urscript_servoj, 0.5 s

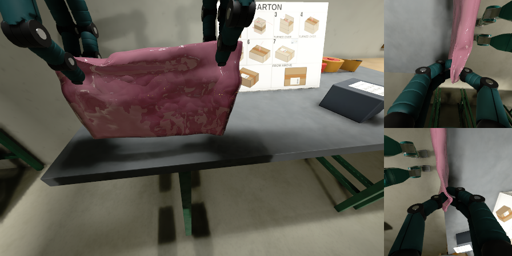R joints 112 53 -89 114 104 -76 82, 388 -73 197, 1 0 -100, 100 0 1, 0, tips 0 -8 145, 12 4 146, -12 4 146. L joints 85 52 -59 115 90 -99 80, 399 112 180, 0 1 -100, -100 0 0, 0, tips 0 20 143, 12 5 144, -12 6 144. Torso joints 474. Base. Head -7 40. Camera 192 -10 235, 76 -9 -65, -12 -99 0
servoj([1.9587, 0.9186, -1.5518, 1.9977, 1.8167, -1.3307, 1.4378]) # right
rq_move(255) # right
set_thumb([0.000, -0.008, 0.145]) # right
set_index([0.012, 0.004, 0.146]) # right
set_middle([-0.012, 0.004, 0.146]) # right
servoj([1.4757, 0.9017, -1.0260, 2.0020, 1.5720, -1.7283, 1.3984]) # left
rq_move(255) # left
set_thumb([0.000, 0.020, 0.143]) # left
set_index([0.012, 0.005, 0.144]) # left
set_middle([-0.012, 0.006, 0.144]) # left
set_torso([0.474])
set_base([0.000, 0.000, 0.0000])
set_head([-0.1236, 0.7048])

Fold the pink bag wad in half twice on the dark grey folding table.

servoj([1.9629, 1.0010, -1.5409, 2.1815, 1.8094, -1.3180, 1.5399]) # right
set_thumb([0.000, 0.017, 0.130]) # right
set_index([0.012, -0.016, 0.136]) # right
set_middle([-0.012, -0.015, 0.135]) # right
servoj([1.4820, 0.8677, -1.0261, 2.1348, 1.5952, -1.7342, 1.5659]) # left
set_thumb([0.000, 0.000, 0.135]) # left
set_index([0.012, 0.019, 0.136]) # left
set_middle([-0.012, 0.020, 0.136]) # left
set_head([-0.1217, 0.7032])
